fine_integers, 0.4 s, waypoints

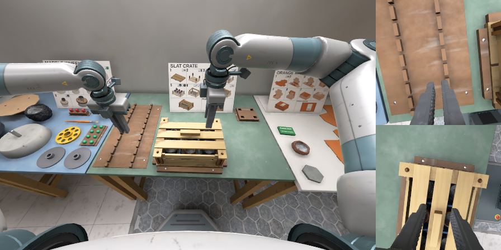R 483 -82 211, 0 1 -100, -100 3 0, 44. L 491 289 138, 0 0 -100, -3 -100 0, 13. Base. Head 0 49. Camera 134 1 582, 66 0 -75, 0 -100 0
48331,-8230,21103,-21883,22464,27,4447,49101,28895,13797,31399,-488,-28,1278,0,0,0,-3,8499

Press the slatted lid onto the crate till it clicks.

48565,-18133,21225,-22002,22566,-80,4447,49123,28934,13809,31460,-510,92,1279,0,2,3,-81,8502
